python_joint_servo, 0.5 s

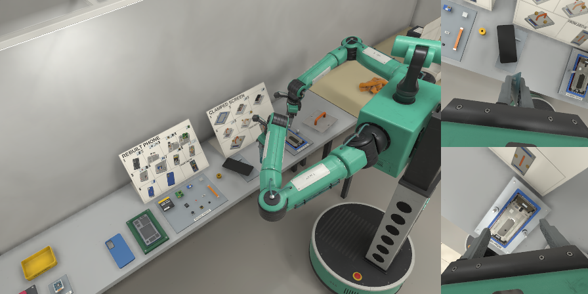R joints 93 18 -103 99 -95 71 43, 563 16 138, 12 9 -99, 64 -77 0, 92. L joints 65 74 -59 135 -111 86 -123, 485 332 235, 41 0 -91, -1 -100 0, 11. Torso joints 649. Base. Camera -225 1181 1357, 54 -45 -71, -71 -70 -9
right.servo_j([1.621, 0.321, -1.797, 1.734, -1.666, 1.246, 0.745])
right.gripper.move(0.092)
left.servo_j([1.130, 1.299, -1.026, 2.348, -1.932, 1.506, -2.153])
left.gripper.move(0.011)
torso.move(0.649)
base.move(0.000, 0.000, 0.000)

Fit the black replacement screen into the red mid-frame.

right.servo_j([1.638, 0.225, -1.783, 1.735, -1.707, 1.317, 1.276])
left.servo_j([1.132, 1.296, -1.025, 2.348, -1.932, 1.509, -2.152])
left.gripper.move(0.010)
